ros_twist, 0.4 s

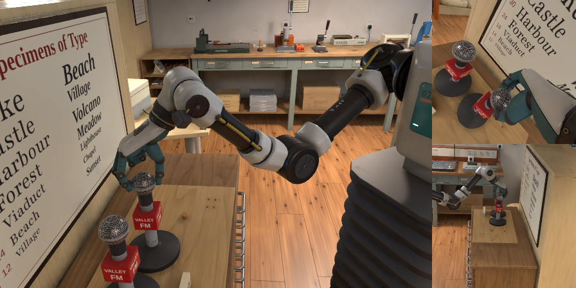R 638 -221 217, 1 0 -100, 98 -18 1, 44, tips 15 16 125, 24 75 125, 6 74 125, -10 42 56, -22 41 51. Base. Camera 717 385 597, -35 -82 -45, -92 40 -3

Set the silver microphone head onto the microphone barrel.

twist: {linear: {x: -0.001, y: 0.000, z: 0.002}, angular: {x: 0.01, y: 0.01, z: -1.43}}
gripper: {position: 0.029}
thumb: {thumb_x: 0.000, thumb_y: 0.000, thumb_z: 0.000}
index: {index_x: 0.000, index_y: 0.000, index_z: 0.000}
middle: {middle_x: 0.000, middle_y: 0.000, middle_z: 0.000}
ring: {ring_x: 0.000, ring_y: 0.000, ring_z: 0.000}
little: {little_x: 0.000, little_y: 0.000, little_z: 0.000}
cmd_vel: {linear: {x: 0.000, y: 0.000}, angular: {z: 0.000}}
